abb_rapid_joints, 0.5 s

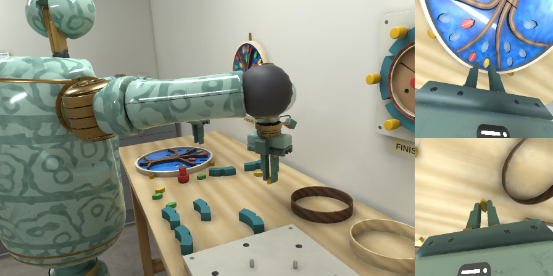R joints 104 51 -107 102 -116 92 10, 488 -272 72, 0 0 -100, 22 -98 0, 15. L joints 95 32 -95 75 121 -101 75, 574 209 68, 0 0 -100, -2 100 0, 23. Torso joints 326. Base. Camera -104 -859 416, 54 80 -26, 81 -58 -8
T_ROB_R: MoveAbsJ [104.3,51.4,-107.3,101.9,-115.7,92.1,9.6], vmax, fine, tool0;
T_ROB_R: g_MoveTo 14.7;
T_ROB_L: MoveAbsJ [94.9,32.2,-94.8,75.3,120.5,-100.6,75.2], vmax, fine, tool0;
T_ROB_L: g_MoveTo 22.7;
Set_torso [325.7];
Set_base [0.0,0.0,0.0];

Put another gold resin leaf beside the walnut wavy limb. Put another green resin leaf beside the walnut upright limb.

T_ROB_R: MoveAbsJ [109.3,47.8,-109.1,100.7,-111.9,93.6,-26.3], vmax, fine, tool0;
T_ROB_R: g_MoveTo 0.0;
T_ROB_L: MoveAbsJ [98.9,26.3,-96.1,90.7,123.2,-102.1,86.2], vmax, fine, tool0;
T_ROB_L: g_MoveTo 47.7;
Set_base [0.0,-0.1,0.0];
